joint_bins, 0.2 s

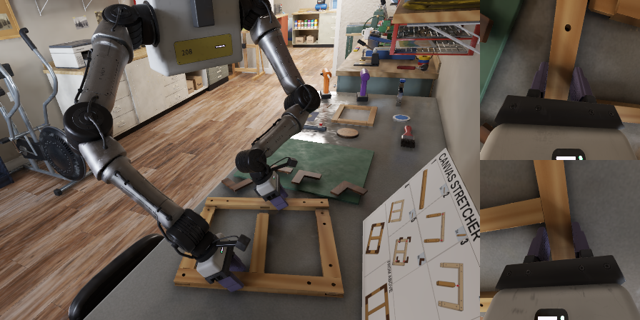R joints 56 34 -97 60 101 -23 142, 602 -229 24, 35 43 -83, 77 -64 0, 39. L joints 38 10 -84 81 14 -98 -54, 433 44 25, 33 41 -85, 78 -62 0, 39. Torso joints 524. Camera 1041 -433 615, -76 42 -49, 52 85 -8

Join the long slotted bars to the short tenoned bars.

128 128 128 128 128 128 128 0 128 126 129 125 129 127 129 0 128
